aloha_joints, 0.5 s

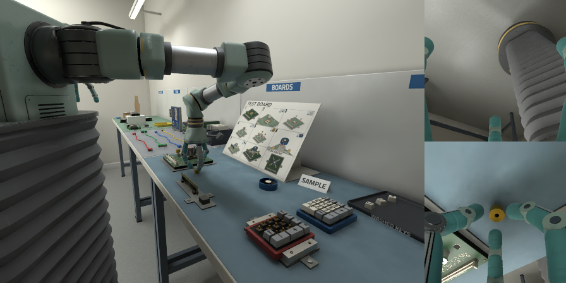R joints 93 78 -116 122 -126 84 62, 348 -404 34, 0 0 -100, -77 64 0, 32, tips 0 -24 147, 21 12 146, -21 12 146. L joints 108 27 -88 106 -112 118 -50, 444 90 283, 0 0 -100, 0 -100 0, 142, tips 0 82 147, 71 -41 147, -71 -41 147. Torso joints 377. Base. Camera -410 -476 300, 97 2 -22, 1 -100 -1
[1.882, 0.476, -1.528, 1.845, -1.948, 2.058, -0.872, 1.00, 0.000, 0.082, 0.147, 0.071, -0.041, 0.147, -0.071, -0.041, 0.147, 1.625, 1.360, -2.020, 2.131, -2.207, 1.464, 1.076, 0.22, 0.000, -0.024, 0.147, 0.021, 0.012, 0.146, -0.021, 0.012, 0.146, 0.377, 0.000, 0.000, 0.000]

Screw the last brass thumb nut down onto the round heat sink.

[1.880, 0.476, -1.528, 1.846, -1.949, 2.056, -0.870, 1.00, 0.000, 0.082, 0.147, 0.071, -0.041, 0.147, -0.071, -0.041, 0.147, 1.603, 1.343, -2.058, 2.111, -2.217, 1.399, 1.114, 0.23, 0.000, -0.024, 0.146, 0.021, 0.012, 0.146, -0.021, 0.012, 0.146, 0.378, 0.000, 0.000, 0.000]
